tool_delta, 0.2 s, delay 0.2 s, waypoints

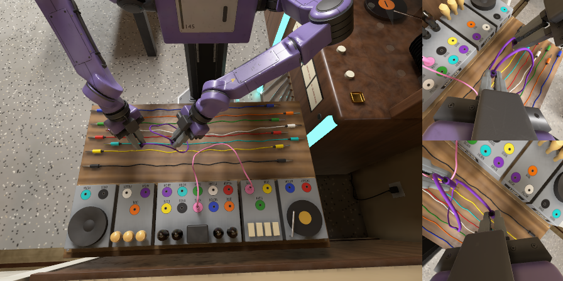R -223 664 255, 21 91 -35, -63 -14 -76, 12. L -103 658 259, -59 73 -35, -50 0 87, 11. Base. Camera 802, 1 93 37, 100 -2 0

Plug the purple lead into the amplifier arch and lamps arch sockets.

R553551517500534525488 L557450528518503481489 B500500500
